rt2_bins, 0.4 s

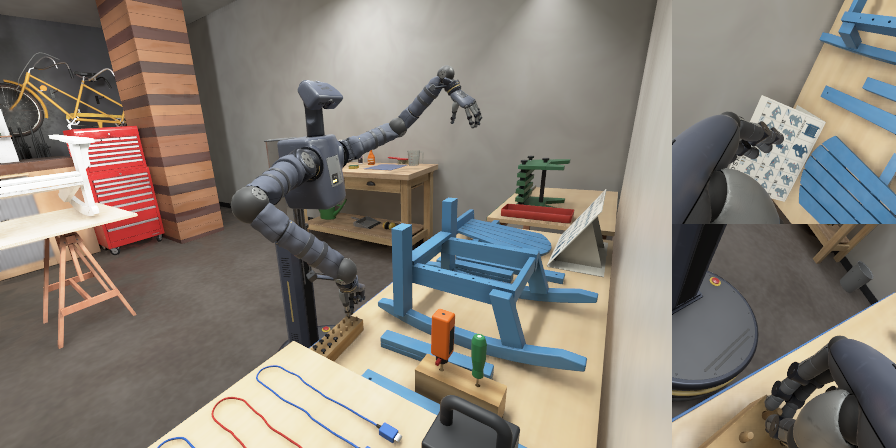R 268 -348 68, 0 0 -100, -18 98 0, 0, tips 15 38 125, 24 54 126, 6 51 125, -10 40 65, -21 40 59. L 588 384 612, 4 30 -95, -76 63 17, 96, tips 15 12 123, 21 -106 124, 4 -106 125, -13 -107 122, -28 -104 102. Base. Camera 601 -1226 664, -36 88 -30, 93 35 -7

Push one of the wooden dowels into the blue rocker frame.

0 135 142 161 128 128 124 255 128 128 128 128 128 128 128 128 128 128 128 128 127 128 127 128 128 128 128 128 128 0 128 128 128 128 128 128 128 128 128 128 128 128 128 128 128 128 128 128
